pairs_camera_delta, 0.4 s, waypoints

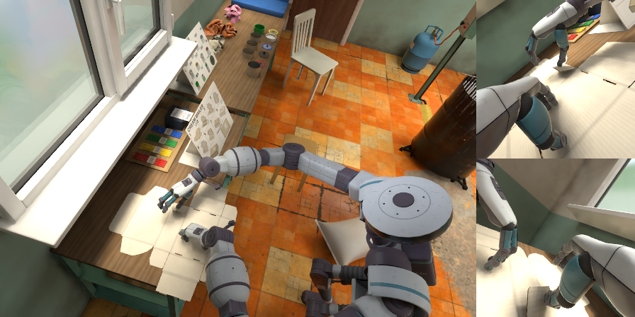R -305 222 1399, -53 75 39, -57 2 -82, 67, tips 22 14 153, 30 102 155, 6 103 154. L -185 372 1364, -13 62 77, 85 47 -23, 68, tips 22 -14 153, 30 -103 155, 6 -102 154. Base. Camera 1328, 13 -63 -77

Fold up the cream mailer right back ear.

R: position x=+16 y=-36 z=-15 rotation rx=-2.6 ry=+0.0 rz=+3.8 grip=+1 thumb thumb_x=+0 thumb_y=-1 thumb_z=+0 index index_x=+0 index_y=+0 index_z=+0 middle middle_x=+0 middle_y=+0 middle_z=+0 | L: position x=-7 y=-5 z=-4 rotation rx=-1.2 ry=+3.7 rz=+3.1 grip=+24 thumb thumb_x=-1 thumb_y=+13 thumb_z=-1 index index_x=+0 index_y=-12 index_z=+0 middle middle_x=+1 middle_y=-15 middle_z=+1 | base forward=+0 left=+0 turn_left=+0.0
